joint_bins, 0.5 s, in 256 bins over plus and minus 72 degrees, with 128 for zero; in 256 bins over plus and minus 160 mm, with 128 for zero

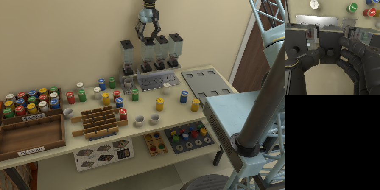R joints 3 51 48 79 -38 65 -48, 771 336 353, 0 4 -100, -13 99 4, 37, tips 0 -31 175, 30 23 178, 0 30 179, -30 22 178. Torso joints 608. Base. Camera -402 600 962, 73 -15 -66, -19 -98 1

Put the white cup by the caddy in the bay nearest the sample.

129 124 130 129 130 131 126 78 128 128 129 128 136 127 128 133 128 128 135 128 128 128 128 128
